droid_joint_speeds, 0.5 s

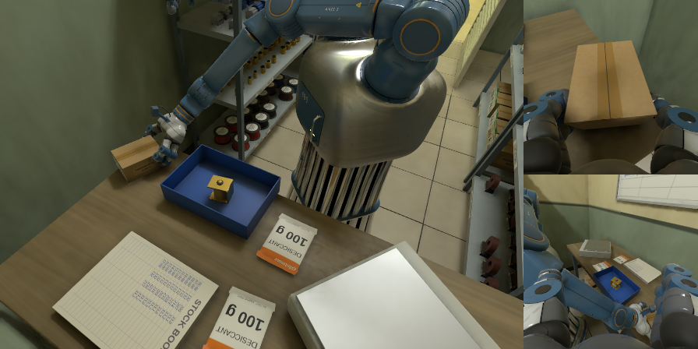R joints 28 37 8 93 46 87 -46, 459 -159 388, -10 98 -17, 99 11 5, 115, tips 0 -72 116, 15 70 117, -15 70 117. L joints -51 111 -58 65 129 -13 42, 650 -25 46, 78 27 -56, 33 -95 0, 84, tips 0 53 116, 15 -54 118, -16 -53 118. Torso joints 338. Camera 548 698 660, -21 -64 -74, -96 28 3

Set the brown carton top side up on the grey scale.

[0.04, -0.03, -0.01, -0.09, -0.02, 0.12, 0.05, 0.00, 0.000, 0.000, 0.000, 0.000, 0.000, 0.000, 0.000, 0.000, 0.000, 0.00, 0.00, 0.00, 0.00, 0.00, 0.00, 0.00, 0.40, 0.000, -0.006, -0.001, 0.000, 0.006, -0.001, 0.000, 0.006, -0.001, 0.000]
